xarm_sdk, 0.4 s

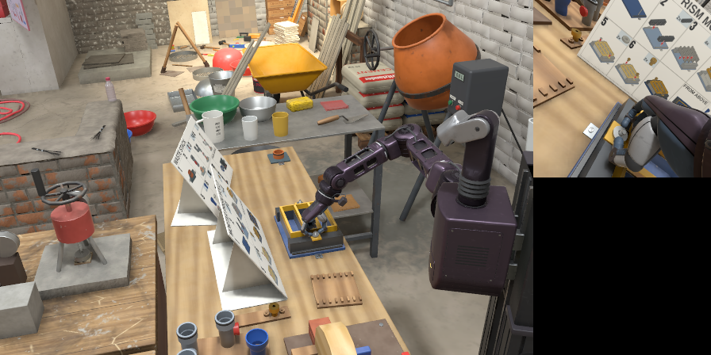R 461 -277 63, -14 4 -99, 90 43 -11, 10, tips 14 23 90, 14 54 93, 6 37 53, -8 35 47, -18 35 43. Base. Camera 225 1069 1031, 24 -84 -48, -97 -25 -6
arm.set_servo_cartesian([460.8, -277.0, 62.7, -173.4, -5.6, 115.0])
arm.set_gripper_position(105)
arm.move_thumb(14.1, 23.3, 90.4)
arm.move_index(14.4, 54.4, 92.8)
arm.move_middle(5.7, 37.3, 53.2)
arm.move_ring(-8.1, 35.4, 46.9)
arm.move_little(-18.3, 35.0, 42.6)
base.move(0.0, 0.0, 0.0)

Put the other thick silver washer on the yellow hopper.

arm.set_servo_cartesian([461.4, -277.4, 57.9, -173.4, -5.6, 115.1])
arm.set_gripper_position(0)
arm.move_thumb(14.1, 27.6, 88.1)
arm.move_index(15.1, 48.8, 90.5)
arm.move_middle(5.7, 37.4, 53.1)
arm.move_ring(-9.1, 36.4, 46.9)
arm.move_little(-18.0, 35.0, 42.6)
base.move(0.0, 0.1, 0.0)
